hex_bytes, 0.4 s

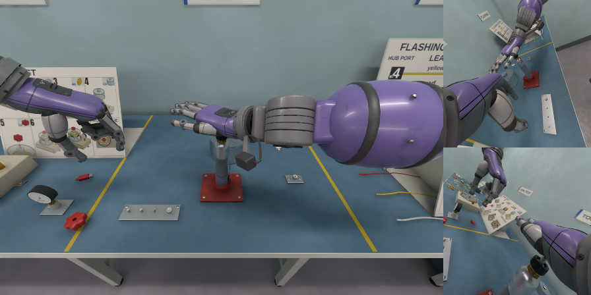R -49 257 325, -35 88 31, -68 -47 57, 30, tips 56 104 74, 27 143 96, 4 153 102, -18 145 97. L -235 216 249, -1 100 0, -87 0 -49, 32, tips 15 -14 124, 15 -79 126, 6 -44 74, -10 -40 65. Base. Head 0 40. Camera 419, 0 64 77, 100 0 0

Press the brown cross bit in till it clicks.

8028257AF8077E57EEB12800800800800800800800800800800800800800800800800800800AA6800800800800800800800800800800800800800800800800800
